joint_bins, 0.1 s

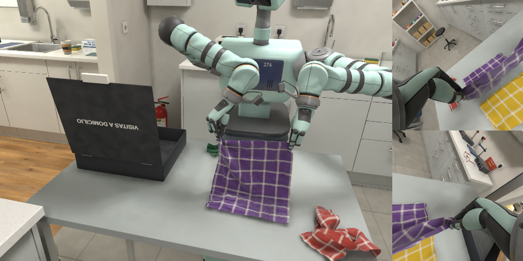R joints 119 41 -103 98 129 -109 169, 497 -99 191, -9 8 -99, 51 -85 -11, 0, tips 13 36 106, 15 43 106, 6 37 54. L joints 81 57 -59 110 101 -100 104, 501 113 190, -20 -14 -97, -98 0 20, 0, tips 12 -32 105, 14 -45 106, 5 -37 54. Torso joints 251. Base. Camera 1310 -8 598, -89 -18 -43, -20 98 1

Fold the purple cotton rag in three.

128 127 128 127 126 128 128 0 128 128 128 128 128 128 128 128 128 128 127 128 124 129 129 124 1 128 128 128 128 128 128 128 128 128 128 128 128 128
